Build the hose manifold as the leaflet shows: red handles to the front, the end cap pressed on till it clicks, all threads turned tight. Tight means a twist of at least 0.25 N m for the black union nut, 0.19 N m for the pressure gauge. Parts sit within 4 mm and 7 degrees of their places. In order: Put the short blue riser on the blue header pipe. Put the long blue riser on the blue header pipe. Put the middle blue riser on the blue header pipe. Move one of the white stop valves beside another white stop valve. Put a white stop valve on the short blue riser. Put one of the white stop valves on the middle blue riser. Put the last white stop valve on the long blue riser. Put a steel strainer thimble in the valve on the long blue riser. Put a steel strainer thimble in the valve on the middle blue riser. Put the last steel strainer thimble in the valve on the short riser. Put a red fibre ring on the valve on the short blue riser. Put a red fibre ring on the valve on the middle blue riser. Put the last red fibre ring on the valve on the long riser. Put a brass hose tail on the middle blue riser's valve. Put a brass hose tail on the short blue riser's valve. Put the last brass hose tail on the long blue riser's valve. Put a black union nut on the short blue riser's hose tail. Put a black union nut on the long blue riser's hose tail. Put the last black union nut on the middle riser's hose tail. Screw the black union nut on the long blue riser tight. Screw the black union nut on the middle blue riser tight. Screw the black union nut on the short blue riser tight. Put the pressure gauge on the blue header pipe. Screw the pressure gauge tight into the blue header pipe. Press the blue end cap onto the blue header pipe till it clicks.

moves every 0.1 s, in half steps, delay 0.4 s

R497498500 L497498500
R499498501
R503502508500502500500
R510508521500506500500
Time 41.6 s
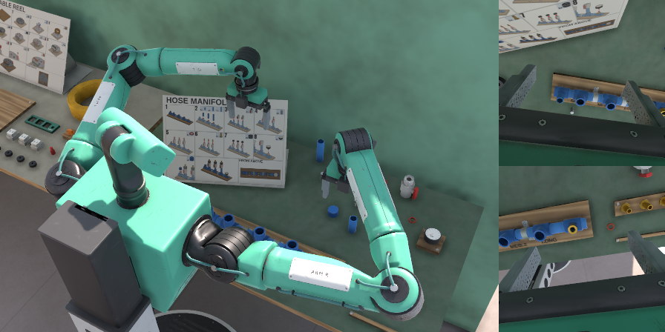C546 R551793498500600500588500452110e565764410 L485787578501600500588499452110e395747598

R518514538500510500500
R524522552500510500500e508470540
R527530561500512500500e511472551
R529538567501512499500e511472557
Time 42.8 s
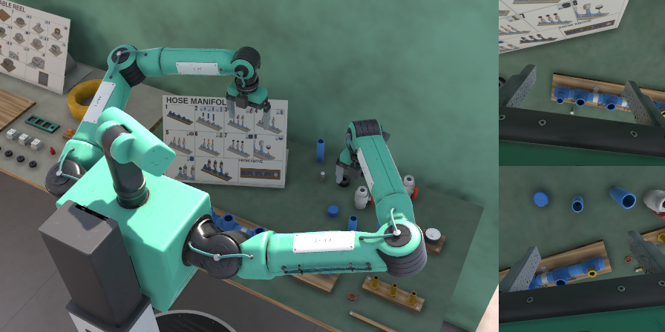C546 R563810526500600499578500438110e569753433 L485787578501600500588499452110e395747598

hold
hold
hold
R496496499
R494494497
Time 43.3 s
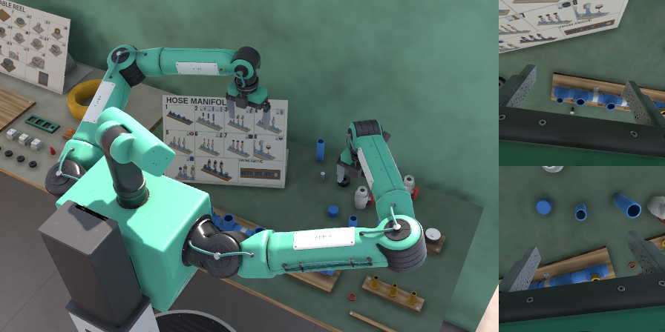C546 R564811527500600500578500438110e569753434 L485787578501600500588499452110e395747598

hold
hold
R497522500500500500460e506518506
R497550500500500500460e511542509
R497572500500500500460e513550507
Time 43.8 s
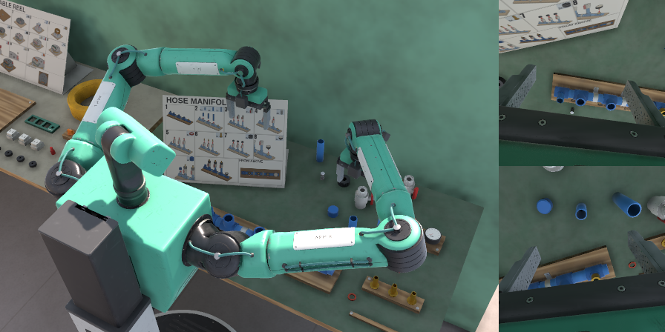C546 R563811527500600500578500438110e569753434 L485787578501600500588499452110e395747598

R497582500500500500476e508534509
R497582497
R496574499
R496564499 L496498499
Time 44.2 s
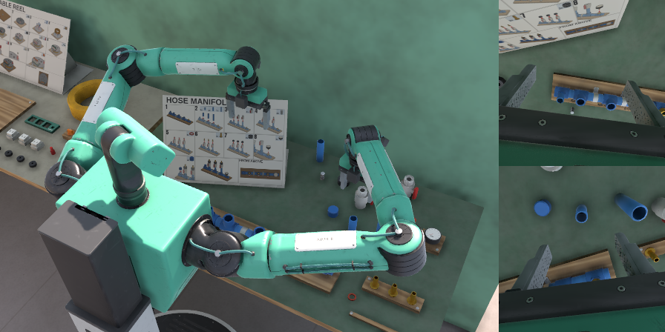C546 R563820527500600500578500438069e571760435 L485787578501600500588499452110e395747598

R497550497e504524510
R497526497e504524504
Re501508504
R497498500
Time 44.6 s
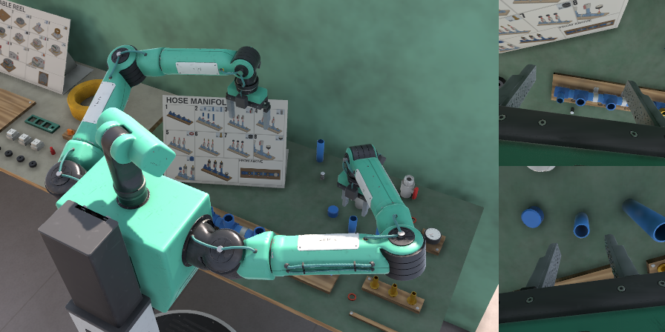C546 R563837527500600500578500438056e572764437 L485787578501600500588499452110e395747598

hold
hold
hold
R497522500
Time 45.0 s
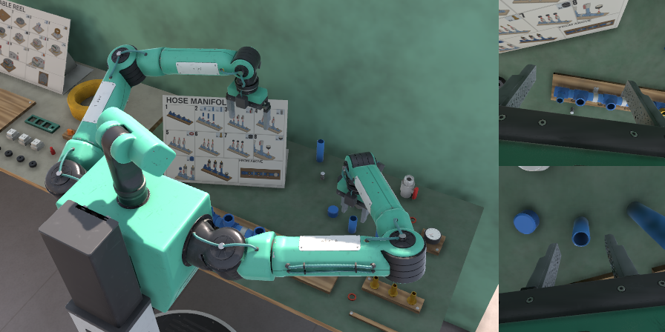C546 R563841527500600500578500438056e572767437 L485787578501600500588499452110e395747598

R499546501
R500550500
R499540499
R496522499
hold
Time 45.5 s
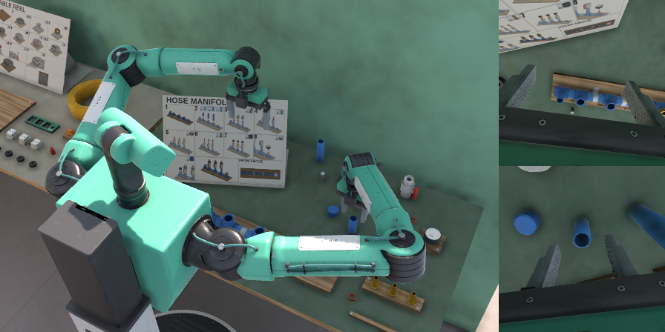C546 R563845527500600500578500438056e573768438 L485787578501600500588499452110e395747598

hold
R499498499500500500460
R499498499500500500460
R499498499500500500460
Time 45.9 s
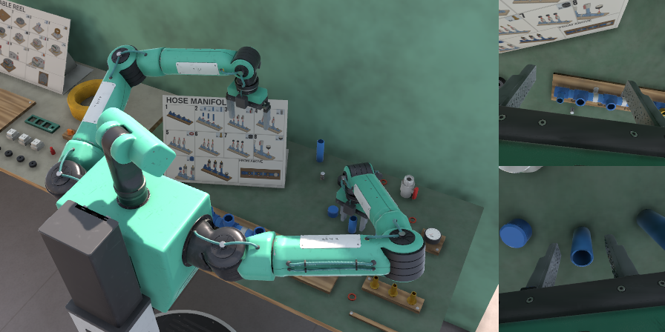C546 R563852527500600500578500438056e573770439 L485787578501600500588499452110e395747598

R497496500500500500474
hold
hold
hold
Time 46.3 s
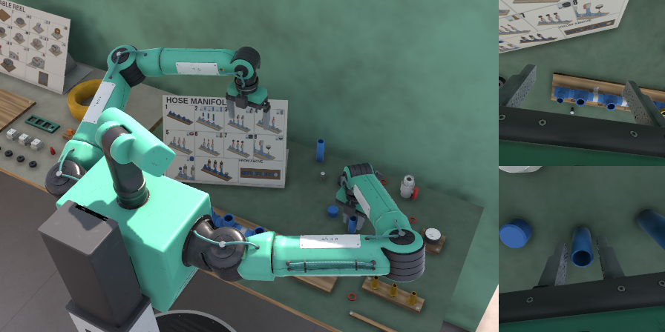C546 R563852527500600500578500438024e573770439 L485787578501600500588499452110e395747598

R477478500
R453460501
R425456504
R402462507e500478531
R393470505e500476540
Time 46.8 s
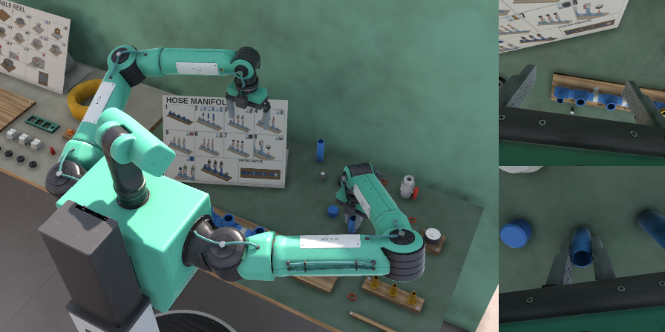C546 R563852527500600500578500437024e573769439 L485787578501600500588499452110e395747598

R388472504e498476547
R388474504e497480557
R388474504e494476565
R388476504e491470571
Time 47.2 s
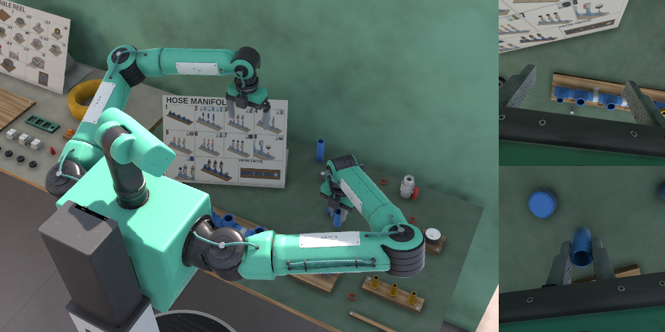C546 R546843529501600500578499438024e573765444 L485787578501600500588499452110e395747598

R388476507e486470582
R388474507e480470588
R387476505500500503500e473470592
R387476505e467468595
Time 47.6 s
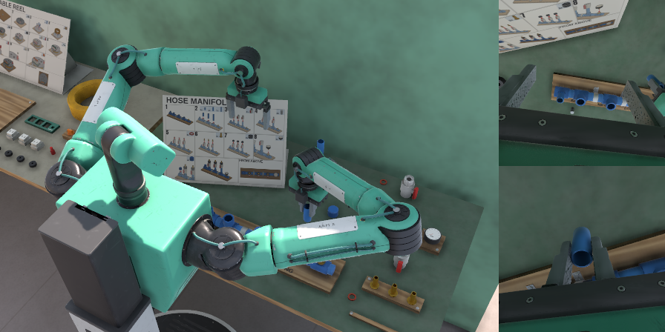C546 R522838530501600500578499438024e571759457 L485787578501600500588499452110e395747598

R390474505e459468597
R393476505e452470596
R400478504e447472589
R415482503
